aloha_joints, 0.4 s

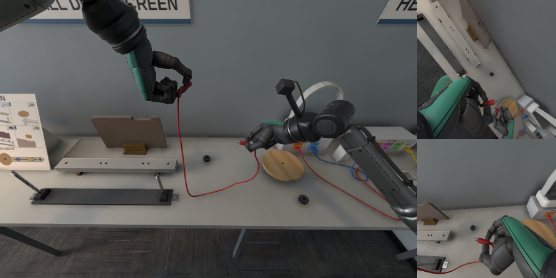R joints 32 44 -20 126 56 -81 77, 469 -109 198, -6 69 -72, 94 -21 -28, 1, tips 18 34 106, 19 56 108, 7 45 64, -10 43 57, -22 42 52. L joints 107 48 -74 111 99 -84 157, 477 45 372, 22 -84 -50, -21 -54 82, 0, tips 17 -35 106, 18 -56 108, 7 -44 66, -10 -41 59, -21 -40 54. Torso joints 260. Base. Head 0 35. Camera 135 0 521, 75 0 -66, 0 -100 0
[1.876, 0.846, -1.284, 1.936, 1.724, -1.462, 2.732, 0.00, 0.017, -0.035, 0.106, 0.018, -0.056, 0.108, 0.007, -0.044, 0.066, -0.010, -0.041, 0.059, -0.021, -0.040, 0.054, 0.551, 0.759, -0.340, 2.195, 0.980, -1.416, 1.339, 0.01, 0.018, 0.034, 0.106, 0.019, 0.056, 0.108, 0.007, 0.045, 0.064, -0.010, 0.043, 0.057, -0.022, 0.042, 0.052, 0.260, 0.000, 0.000, 0.000, 0.001, 0.612]

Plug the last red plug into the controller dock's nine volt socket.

[1.915, 0.835, -1.268, 1.893, 1.738, -1.473, 2.706, 0.01, 0.018, -0.038, 0.105, 0.019, -0.052, 0.106, 0.007, -0.044, 0.067, -0.010, -0.042, 0.060, -0.021, -0.040, 0.054, 0.710, 0.749, -0.213, 2.141, 1.130, -1.658, 1.590, 0.00, 0.019, 0.040, 0.104, 0.020, 0.050, 0.105, 0.007, 0.045, 0.064, -0.010, 0.043, 0.057, -0.022, 0.041, 0.051, 0.262, 0.000, 0.000, 0.000, 0.001, 0.612]
